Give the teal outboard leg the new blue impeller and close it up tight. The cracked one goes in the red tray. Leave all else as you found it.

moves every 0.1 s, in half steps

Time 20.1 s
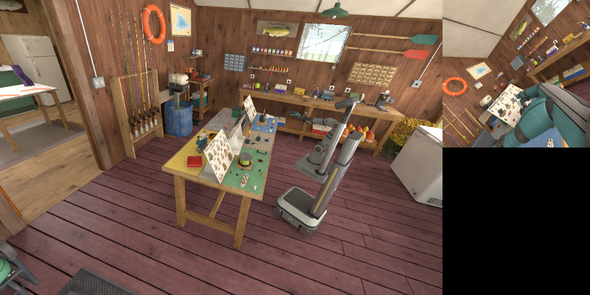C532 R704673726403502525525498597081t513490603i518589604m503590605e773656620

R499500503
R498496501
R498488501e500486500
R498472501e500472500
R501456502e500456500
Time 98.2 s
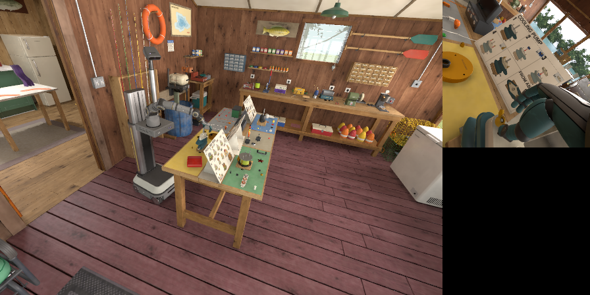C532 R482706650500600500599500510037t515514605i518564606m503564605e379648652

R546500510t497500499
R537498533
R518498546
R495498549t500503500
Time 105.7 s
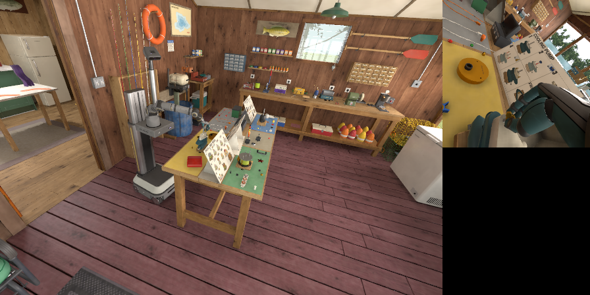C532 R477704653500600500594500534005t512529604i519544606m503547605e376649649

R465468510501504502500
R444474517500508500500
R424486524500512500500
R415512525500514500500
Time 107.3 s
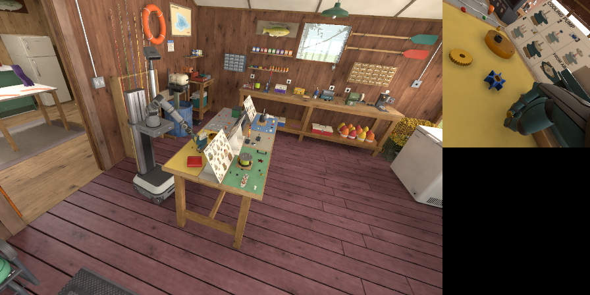C532 R453744660500600500600500510004t513529605i517544606m504547605e373640654

R499536498
R500520500
R500512500
hold
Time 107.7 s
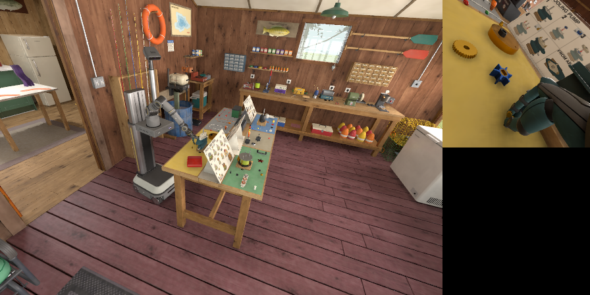C532 R453749660500600500600500510004t513529605i517544606m504547605e376642655

Rt500506498i500497499m500497499
Rt500502500i500499500m500499500
Rt500499500i500501500m500501500
Rt500499500i500501500m500502500
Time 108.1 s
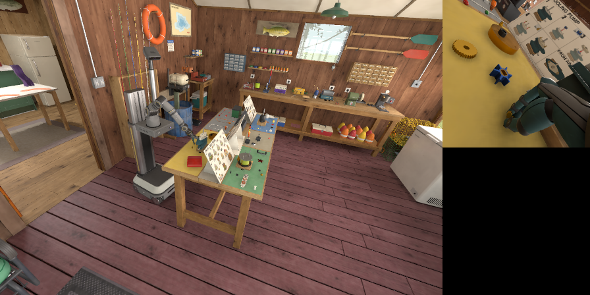C532 R453749660500600500600500510006t513528605i518545606m503548605e376642655

Rt500498500i500502500m500502500
Rt500497500i500503500m500503500
R499502498t500493500i500508500m500505500
Rt500489500i500516499m500509500
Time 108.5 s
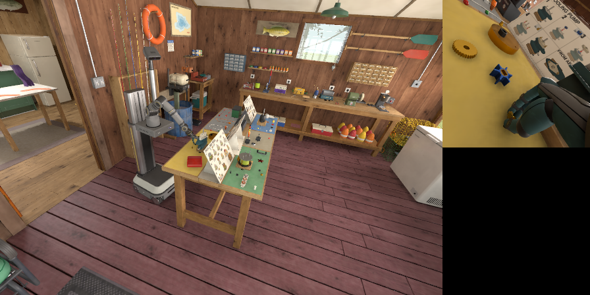C532 R453749660500600500600500510012t513526604i518548605m503552605e376642655

Rt500488500i500517499m500507500
Rt500489500i500514499
Ri500503500m500503500
Rt499495500i500497501
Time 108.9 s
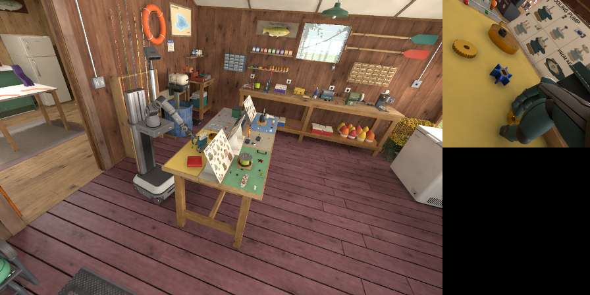C532 R453749660500600500600500510032t513516604i518563605m503557605e376642655

Rt499503500i500497501m500501500
Rt500505500i500497500
Rt500505500i500499500
Rt501507499i500496499m500497500
